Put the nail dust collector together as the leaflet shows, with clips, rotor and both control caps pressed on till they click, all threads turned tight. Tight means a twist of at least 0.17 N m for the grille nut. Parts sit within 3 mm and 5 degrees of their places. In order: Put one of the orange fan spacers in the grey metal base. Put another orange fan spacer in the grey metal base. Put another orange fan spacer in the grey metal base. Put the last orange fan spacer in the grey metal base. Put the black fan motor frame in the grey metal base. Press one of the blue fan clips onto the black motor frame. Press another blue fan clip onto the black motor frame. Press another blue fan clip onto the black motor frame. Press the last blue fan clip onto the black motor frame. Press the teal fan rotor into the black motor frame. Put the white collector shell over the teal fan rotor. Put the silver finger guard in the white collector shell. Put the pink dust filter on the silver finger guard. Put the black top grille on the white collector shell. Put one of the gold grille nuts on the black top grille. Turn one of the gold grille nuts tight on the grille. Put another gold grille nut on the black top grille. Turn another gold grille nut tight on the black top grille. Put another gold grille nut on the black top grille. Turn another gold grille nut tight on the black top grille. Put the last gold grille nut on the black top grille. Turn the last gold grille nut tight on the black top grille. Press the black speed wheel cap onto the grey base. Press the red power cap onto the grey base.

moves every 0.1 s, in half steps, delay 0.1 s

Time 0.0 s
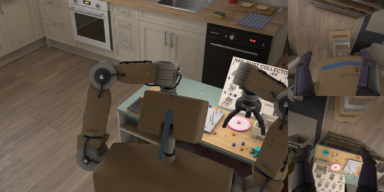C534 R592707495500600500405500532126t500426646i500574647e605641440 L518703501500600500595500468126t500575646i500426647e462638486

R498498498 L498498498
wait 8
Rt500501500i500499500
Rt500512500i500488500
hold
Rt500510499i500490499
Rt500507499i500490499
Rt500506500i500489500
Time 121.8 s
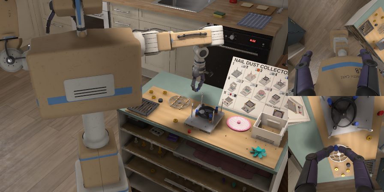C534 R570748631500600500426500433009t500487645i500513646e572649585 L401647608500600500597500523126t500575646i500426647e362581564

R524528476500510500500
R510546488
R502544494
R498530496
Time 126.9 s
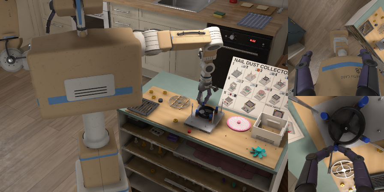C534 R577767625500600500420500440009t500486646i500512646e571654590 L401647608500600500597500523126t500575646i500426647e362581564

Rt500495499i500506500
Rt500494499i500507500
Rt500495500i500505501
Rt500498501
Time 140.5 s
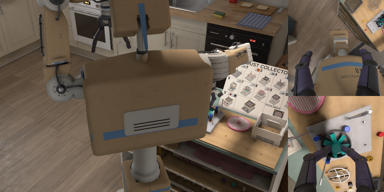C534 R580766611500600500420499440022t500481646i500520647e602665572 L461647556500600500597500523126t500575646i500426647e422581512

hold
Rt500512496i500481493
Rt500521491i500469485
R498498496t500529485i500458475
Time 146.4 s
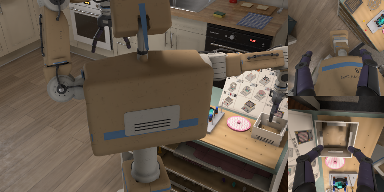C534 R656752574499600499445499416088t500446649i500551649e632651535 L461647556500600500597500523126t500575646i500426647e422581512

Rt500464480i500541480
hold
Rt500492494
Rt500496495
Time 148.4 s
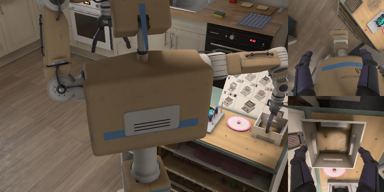C534 R656765573500600499446499416126t500417641i500567646e629657540 L461647556500600500597500523126t500575646i500426647e422581512

Rt500532510i500450498
hold
Rt500533509
hold
R498492498
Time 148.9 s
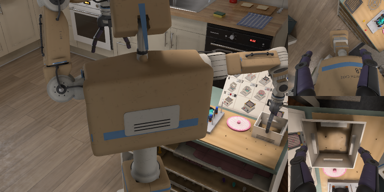C534 R656765573500600500446500416126t500417641i500567646e629657540 L461647556500600500597500523126t500575646i500426647e422581512

R498482498
R494468498
R488456500
R470448510
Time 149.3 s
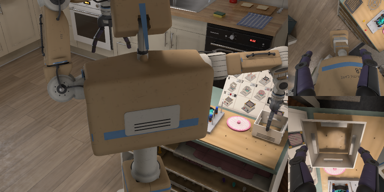C534 R655761574500600500446500416126t500417641i500567646e630655539 L462647556500600500597500523126t500575646i500426647e422581512

R448448519
R428448529
R418444535
R413442537
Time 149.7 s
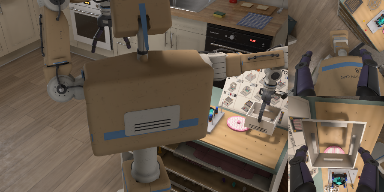C534 R643750579500600500446500416126t500417641i500567646e632650535 L461647556500600500597500523126t500575646i500426647e422581512

R411440537498502502500
R409440539
R411442537
R409456537
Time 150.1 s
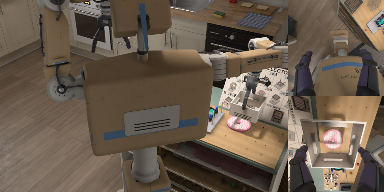C534 R624737588500600500445500416126t500417641i500567646e631650538 L461647556500600500597500523126t500575646i500426647e422581512

R403472541
R399484543
R399490543
R399492541e453486571
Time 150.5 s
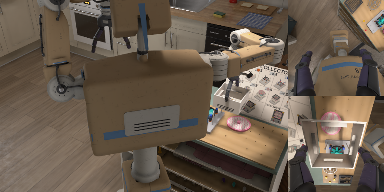C534 R604732598500600499445500416126t500417641i500567646e625651551 L461647556500600500597500523126t500575646i500426647e422581512

R399492539e445480571
R416492535e447478561
R434494527e455478547
R458500517e468484530
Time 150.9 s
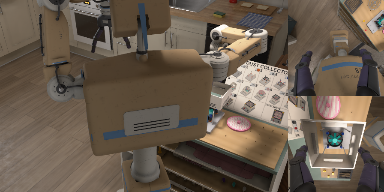C534 R584732607500600499445499416126t500417641i500567646e614647566 L461647556500600500597500523126t500575646i500426647e422581512

R476508508e480492518 Le506502502
R490506500502500500500
R496500498
R498498496
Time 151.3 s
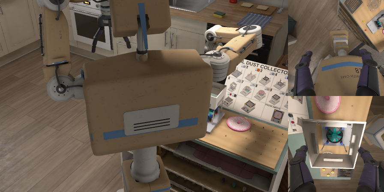C534 R579734609500600499445499416126t500417641i500567646e609645570 L462647556500600500597500523126t500575646i500426647e422581512

hold
hold
hold
hold
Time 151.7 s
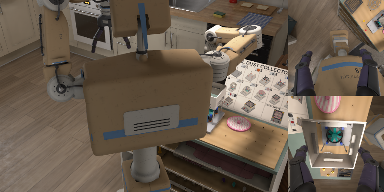C534 R579734609500600500445500416126t500417641i500567646e609645570 L461647556500600500597500523126t500575646i500426647e422581512

hold
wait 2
R498504496
R498512496t500533509i500451498
R500518498e494502506
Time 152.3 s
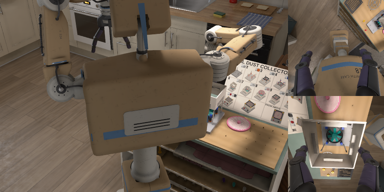C534 R579735609500600500445500416126t500417641i500567646e609645570 L461647556500600500597500523126t500575646i500426647e422581512

R500524498
R498536498
R498548496
R498550496
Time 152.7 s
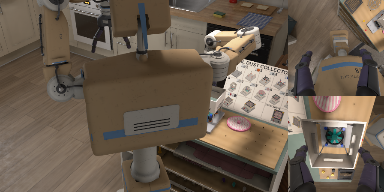C534 R579741609500600499445499416126t500417641i500567646e608647571 L461647556500600500597500523126t500575646i500426647e422581512

R498552496
R498552496
R498548496
R498534496
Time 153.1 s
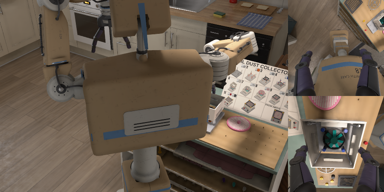C534 R579754609500600499445499416126t500417641i500567646e605654573 L461647556500600500597500523126t500575646i500426647e422581512

R498518498
R498506496
hold
hold
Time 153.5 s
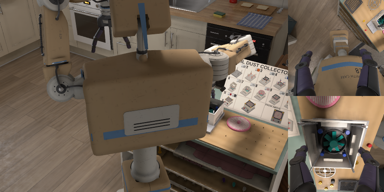C534 R579760609500600500445500416126t500417641i500567646e604657573 L461647556500600500597500523126t500575646i500426647e422581512

R500496498
hold
Rt500524509i500463502
Rt500508504i500487503
Rt500499500i500501500
Rt500498499i500503500
Rt500496498i500505500
Rt500490492i500519492
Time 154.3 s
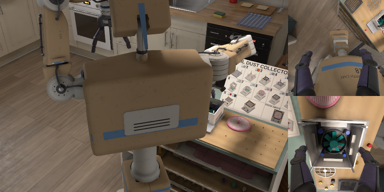C534 R579760609500600500445500416126t500414640i500569646e604657573 L461647556500600500597500523126t500575646i500426647e422581512

Rt500493494i500518492
Rt500500499i500512494
Rt500505503
hold
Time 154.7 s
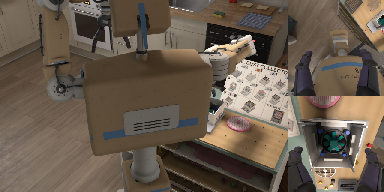C534 R579760609500600500445500416126t500407635i500587639e604657573 L461647556500600500597500523126t500575646i500426647e422581512

hold
Rt500501501
hold
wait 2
R498486498
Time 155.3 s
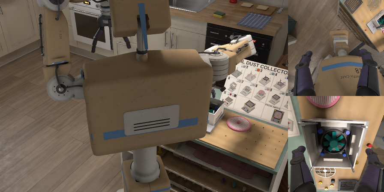C534 R579760609500600500445500416126t500412638i500587639e604657573 L461647556500600500597500523126t500575646i500426647e422581512

R498474498
R498464496
R498458496
R498462498
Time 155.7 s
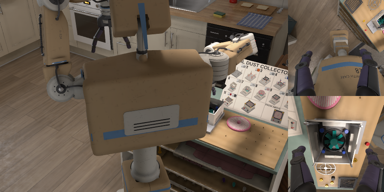C534 R579754609500600500445500416126t500412638i500587639e605655572 L461647556500600500597500523126t500575646i500426647e422581512

R498474498
hold
hold
hold
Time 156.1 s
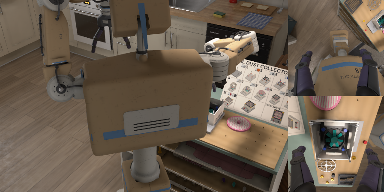C534 R579750609500600500445500416126t500412638i500587639e606652572 L461647556500600500597500523126t500575646i500426647e422581512

R498496496 B502501500
B509504500
B518509500
B525513500
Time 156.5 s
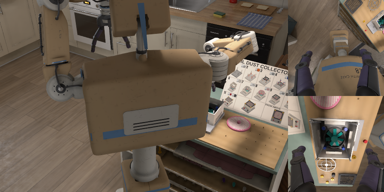C534 R578750611500600500445500416126t500412638i500587639e605652573 L460647557500600500597500523126t500575646i500426647e421581513

B531516500
B536519500
B537519499
B536518499
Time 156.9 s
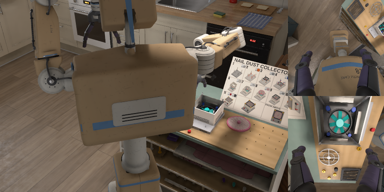C534 R567750624500600500445500416126t500412638i500587639e595652585 L449647571500600500597500523126t500575646i500426647e411581525

B532516500
B526513500
B518509500
hold
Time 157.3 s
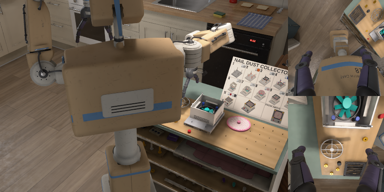C534 R558750634500600500445500416126t500412638i500587639e586652596 L440647582500600500597500523126t500575646i500426647e402581536

hold
hold
hold
hold
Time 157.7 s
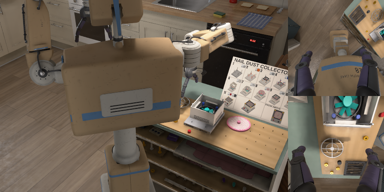C534 R558750634500600500445500416126t500412638i500587639e585652597 L440646581500600500597500523126t500575646i500426647e400581538

hold
hold
hold
hold
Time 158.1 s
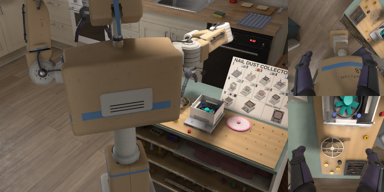C534 R557750635500600500445500416126t500412638i500587639e584652598 L439647583500600500597500523126t500575646i500426647e400581538

R496492498500502500500t500512507i500488507
R492492504500504500500t500514508i500487508
R484506514500510500500t500512506i500487506
R476526522500516500500t500508502i500488503
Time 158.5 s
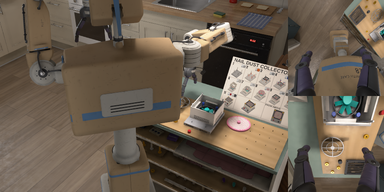C534 R557750636500600500443500418126t500423645i500577645e584652598 L440647582500600500597500523126t500575646i500426647e400581538

R466542532500524500500t500506501i500489501
R459550537502530498500t500504500i500487500
R462548535502528498500t500505500i500488500
R470538528502522500500t500510500i500488500
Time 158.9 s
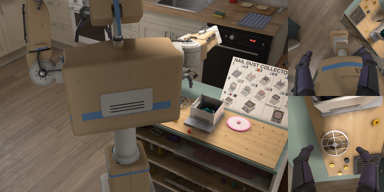C534 R549760644500600499428499430114t500431646i500562647e573659604 L440647582500600500597500523126t500575646i500426647e400581538

R482526516502512500500t500510500i500488500
R492516506502504500500t500509500i500495500
R498508498502502500500t500507500i500495500
Rt500507500i500496500
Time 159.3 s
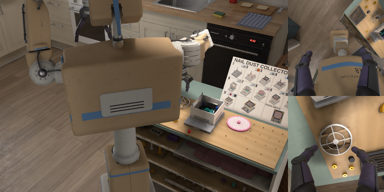C534 R546766648500600499423499436090t500443646i500550647e564664607 L440647582500600500597500523126t500575646i500426647e400581538

Rt500508500
R498496498t500500501i500494500
Rt500509500i500480498
Rt500502499i500501500
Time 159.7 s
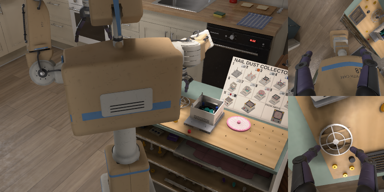C534 R546767648500600500423500436079t500449647i500545646e564665607 L440647582500600500597500523126t500575646i500426647e400581538

Rt500503499i500505500
hold
Ri500504500
hold
